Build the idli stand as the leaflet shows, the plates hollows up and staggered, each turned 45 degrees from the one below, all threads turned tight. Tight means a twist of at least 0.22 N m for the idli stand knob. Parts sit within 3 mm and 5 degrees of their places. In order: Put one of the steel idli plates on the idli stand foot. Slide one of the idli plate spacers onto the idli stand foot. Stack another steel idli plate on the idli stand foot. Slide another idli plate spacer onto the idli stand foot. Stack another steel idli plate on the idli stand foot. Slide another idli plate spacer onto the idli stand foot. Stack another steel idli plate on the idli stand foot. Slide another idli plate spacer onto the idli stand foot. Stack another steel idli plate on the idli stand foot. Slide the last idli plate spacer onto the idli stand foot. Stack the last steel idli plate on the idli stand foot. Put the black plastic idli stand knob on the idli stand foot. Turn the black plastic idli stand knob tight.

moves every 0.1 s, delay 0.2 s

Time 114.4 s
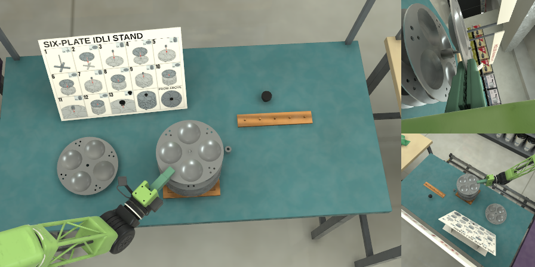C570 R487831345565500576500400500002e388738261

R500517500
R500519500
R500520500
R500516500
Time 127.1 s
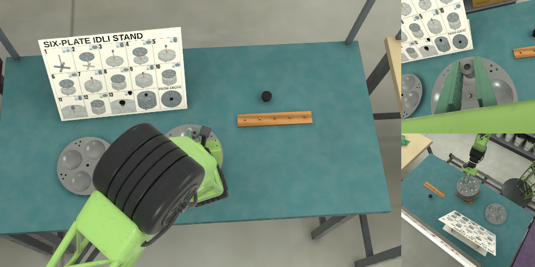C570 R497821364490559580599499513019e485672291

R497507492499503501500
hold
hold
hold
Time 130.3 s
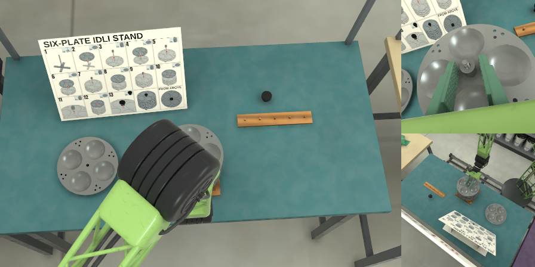C570 R496837359494559581600500507034e491685298

R500490487500500499500
R499487483501499498500
R493486479504496495500
R486488479506494491540
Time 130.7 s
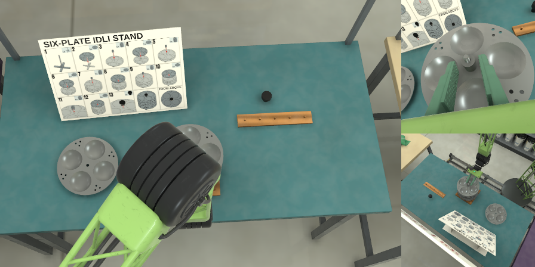C570 R496833354495559581600498508034e491681294

R476493482509491485540
R467498484512487480540
R463504486514485477540
R460507487516485476538
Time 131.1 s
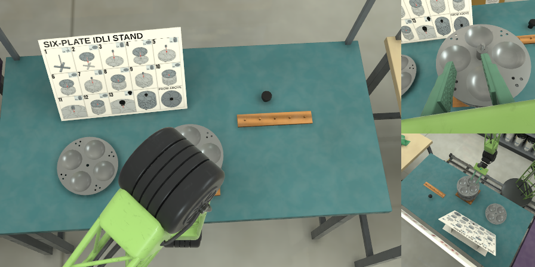C570 R486830346495549587595476519054e493684295

R458511487516485476500
R458514487516484476500
R458516486516484476500
R457518485516484476500
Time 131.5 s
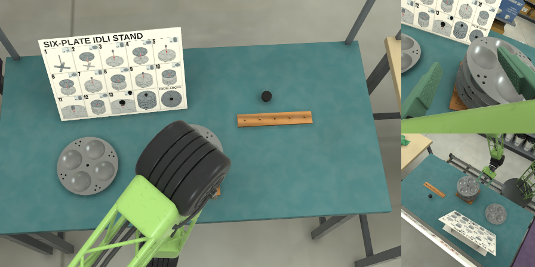C570 R469834340489531594574439529092e497704305

R456521485516484476500
R456523485516484476500
R456526485516483476500
R456529484516484476500
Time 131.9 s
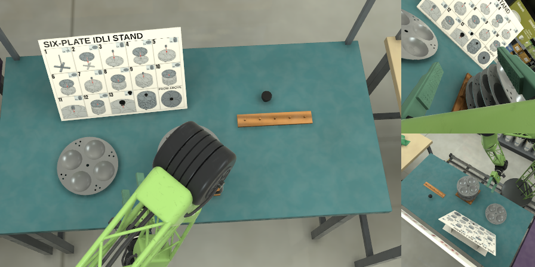C570 R450842333475516596539411525092e501731315

R461529485514486479500
R467526488512488482500
R477518491508491487500
R486513495505494493500
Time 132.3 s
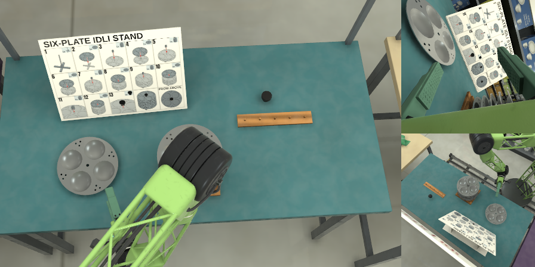C570 R434854327460506591505401509092e500756322

R493507497502497497500
hold
hold
hold
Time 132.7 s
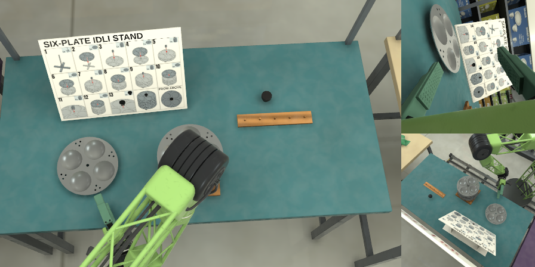C570 R430857325455505589497400505092e499761323

R499504504
R497508507
R493511511
R492512514
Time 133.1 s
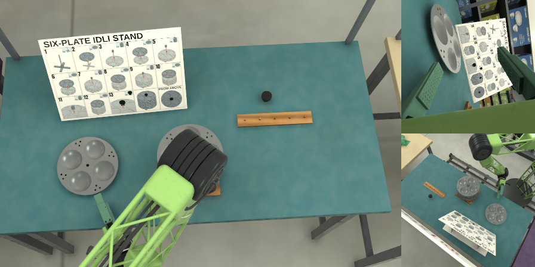C570 R429859327455505589498400505092e498762325

R492509516
R492504516
R492501515
R492500515
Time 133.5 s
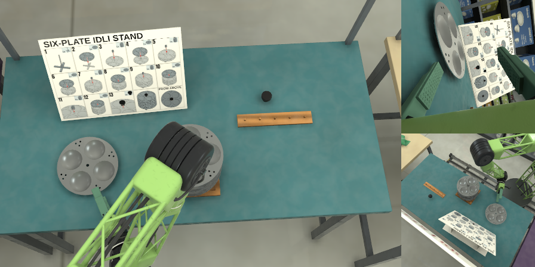C570 R426863333455505589498400505092e489763331

R493500514
R493500513
R495500510
R497500507500500499494
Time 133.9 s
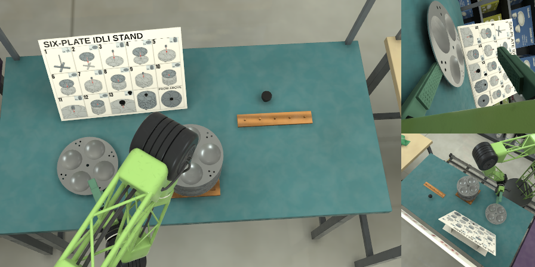C570 R422863339455505589498400505092e481761335

R498501505499500499500
R498501505497500499480
R498502504496500498500
R498503504496500498477
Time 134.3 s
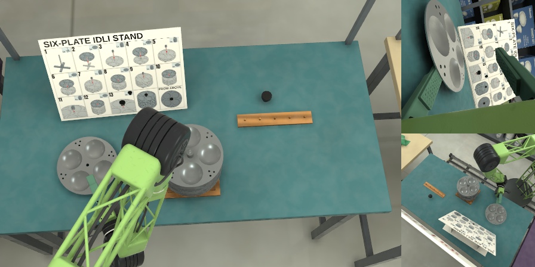C570 R421863342455508589496400507079e478758337

R498504504496500498500
R498503504497500498477
R498503503497500498500
R499504503496500498477
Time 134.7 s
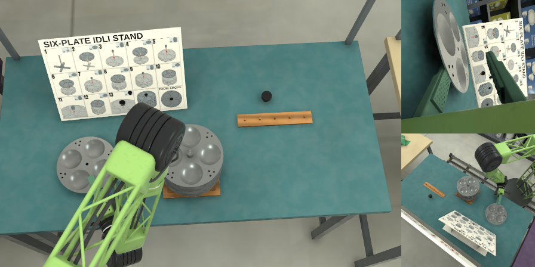C570 R420864344455514588493401512049e475755338

R498504503496500499500
R498504503497500499477
R499505503497500498500
R499505502496500498500
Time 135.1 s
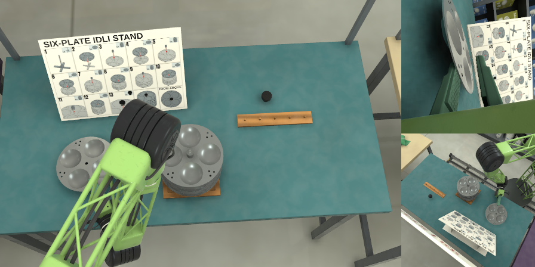C570 R420866345456519588491402517019e472752339

hold
R500501501
hold
R500500500500500500489
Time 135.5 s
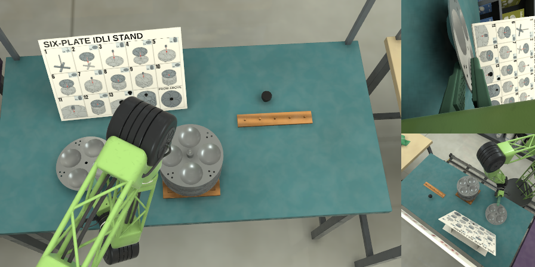C570 R419867346456523587490403520011e471751339

hold
hold
hold
R500500500
hold
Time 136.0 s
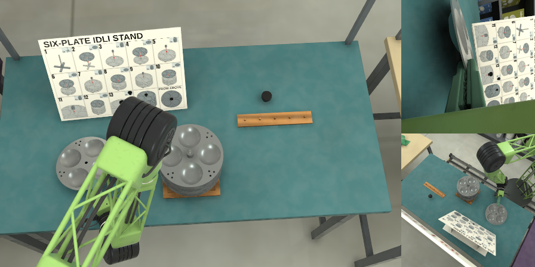C570 R419867346456523587490403520002e471751339

hold
hold
R500496500502500500500
R500491499504500501500
R501483499507500504500
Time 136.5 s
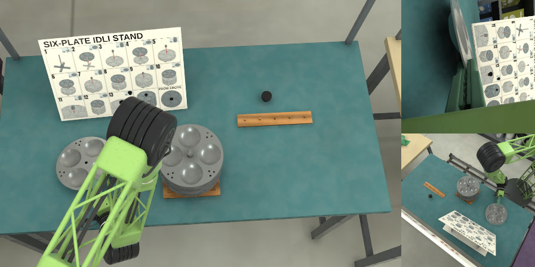C570 R419867346456522587490403520002e471751339

R503476498510500505500
R508468499511501505500
R513463500510502505500
R521460502507503504500
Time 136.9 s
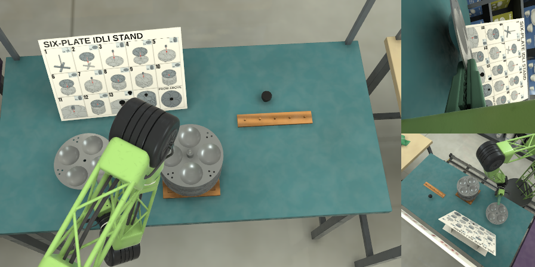C570 R420859345455511589495401509002e474750337

R530460503505504502500
R537461504503505501500
R541463505501506501500
R545466504501506500500
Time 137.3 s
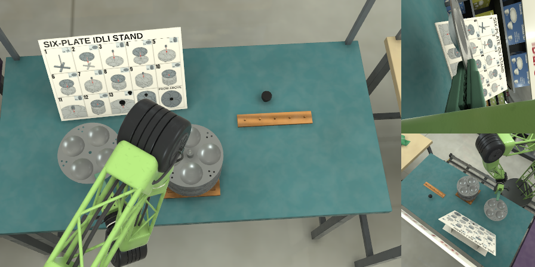C570 R431842346460501592499400500002e483734329

R548469502501507500500
R551474501501508500500
R552477500501508500500
R554481497500508500500
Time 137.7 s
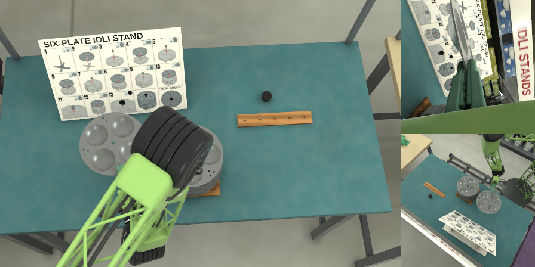C570 R451828348469500595499400500002e494717315

R555484494500508500500
R555491492500509500500
R554497491501509501500
R548502491501508501500
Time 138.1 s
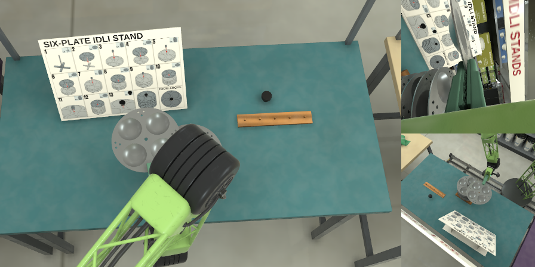C570 R474820346480500598499400500002e505707300

R541505491500506500500
R528506493500505500500
R517505496
R507503499
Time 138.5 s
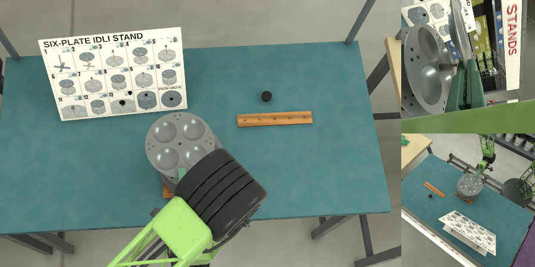C570 R494822342491500600500400500002e514708291

R502500499
hold
hold
hold
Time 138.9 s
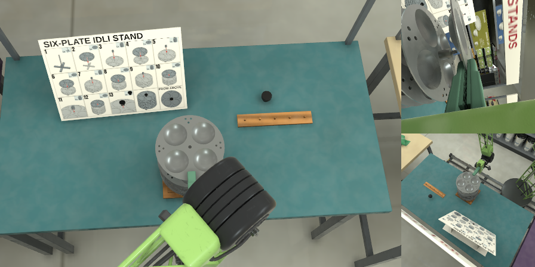C570 R497823342492500600500400500002e515709290

hold
hold
R499499500
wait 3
R500503500
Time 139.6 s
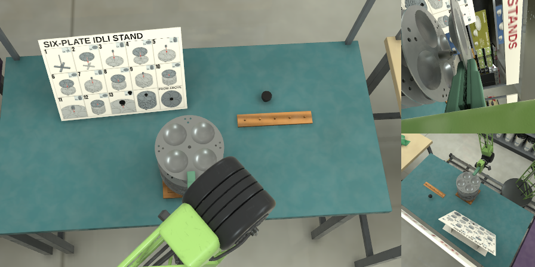C570 R497823342492500600500400500002e515708291

R500507500501501500500
R501511499
R500514499
R500513499
R500510500
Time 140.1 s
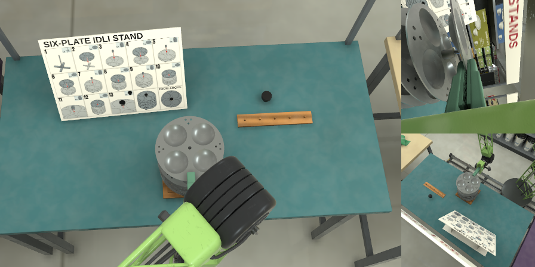C570 R497826342493499600500400499002e517714292

R500507500
R500505500
R500502500
hold
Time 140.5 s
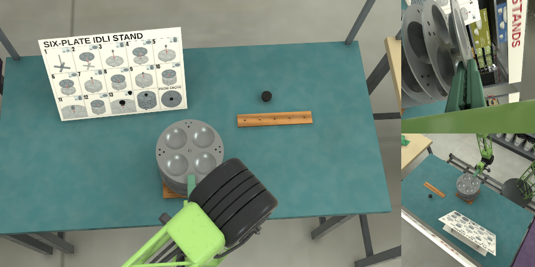C570 R497830341493499600500400499002e518717293

hold
hold
R500500500
R500502500
R500503500
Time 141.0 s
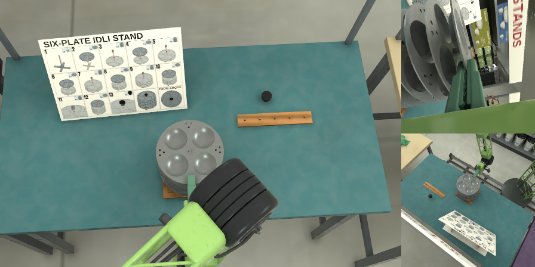C570 R497831341493500600500400500002e518718293

R500503500
hold
R500500500500500500510
R500499499
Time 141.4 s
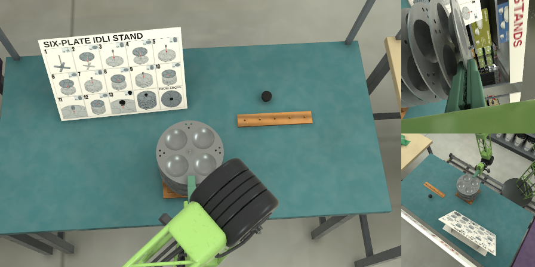C570 R497832341493499600500400499002e518719293

R500498498
R500498498
hold
hold
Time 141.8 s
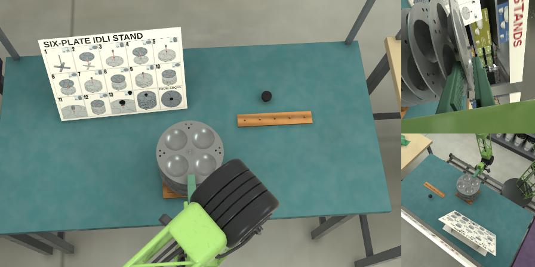C570 R497831341493500600500400500016e519718293

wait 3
R501500497
R501500492
R501500484
R501499479
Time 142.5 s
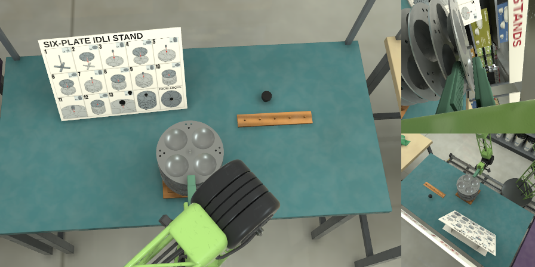C570 R497831339493500600500400500016e520719291

R502492476
R501483478500500500538
R500470485
R497459494500498499500
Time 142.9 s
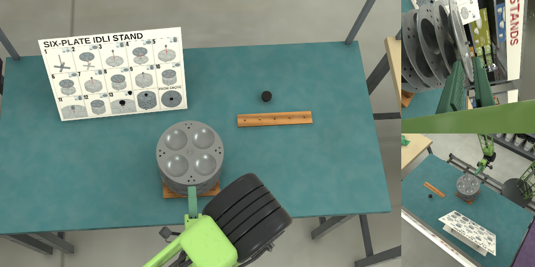C570 R498828330494500600500400500019e525716284

R493451506500494497500
R489448515500491495500
R483450524499486492500
R477454529499482490500
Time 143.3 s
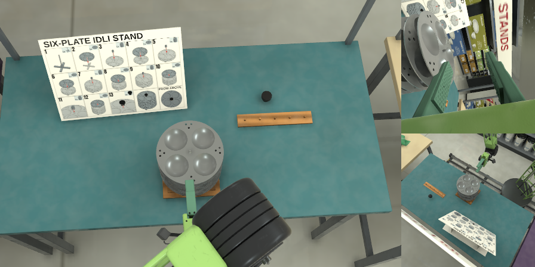C570 R495808331486500599496400500054e516693278

R474458531500478487500
R474463530500476485500
R475469526501474483500
R477476522501473481500
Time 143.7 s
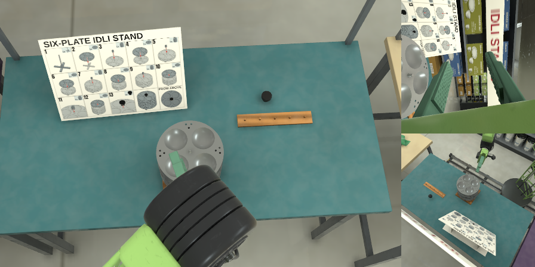C570 R484789344457506590478403496054e499671276

R482487519502473480500
R486495514503473479500
R492504510503474479500
R497510507504475479500
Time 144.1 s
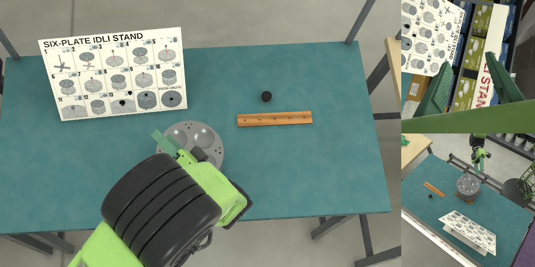C570 R476783352428521567455413479054e489663278

R503517506504475478500
R509523505505475478500
R514527506506475478500
R519529506506475478500
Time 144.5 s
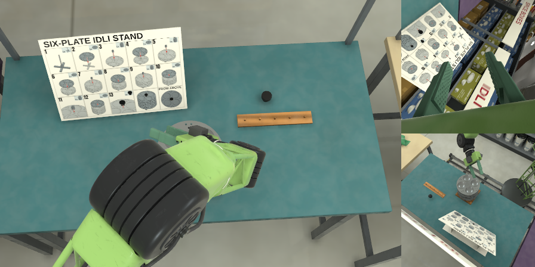C570 R477790355419543539442433453054e486666283

R525530508506476478500
R529531510507476477500
R534531513507476477500
R537531516508476477500
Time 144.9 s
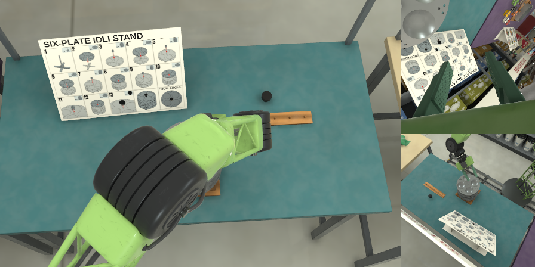C570 R487803358427566515447458426054e485673291

R541532519508476478500
R543532522508476478500
R545532525509476477500
R546532528509476477500
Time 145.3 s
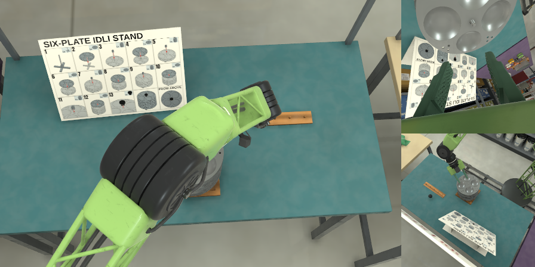C570 R505816366449586502469483407054e485682300

R546532532509476478500
R546533534509477478500
R545533536509477478500
R543534537508477479500
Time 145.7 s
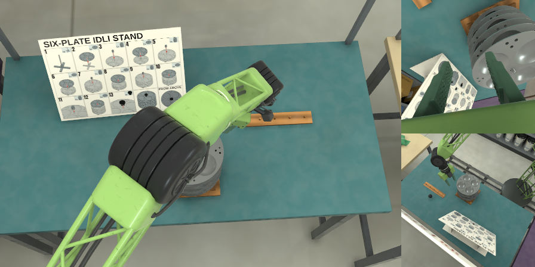C570 R525830380478598501502501400054e486694308

R540536539508477479500
R537536540509477479500
R534536540509478479500
R531538540508479480500
